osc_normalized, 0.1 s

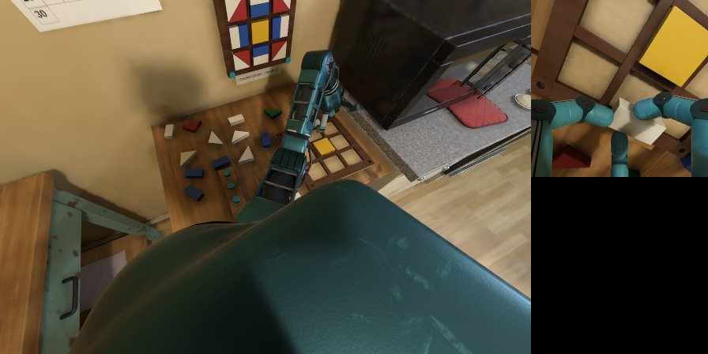R 276 -535 50, 0 1 -100, 38 93 1, 27, tips 0 -16 132, 21 12 136, -21 12 137. Base. Head -46 62. Camera 74 -46 567, 32 -33 -89, -72 -69 0

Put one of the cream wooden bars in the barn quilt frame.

[-0.002, -0.004, -0.026, -0.048, 0.011, -0.014, 0.85, 0.000, 0.000, 0.000, 0.000, 0.000, 0.000, 0.000, 0.000, 0.000, 0.000, 0.000, 0.000, 0.000, 0.000]
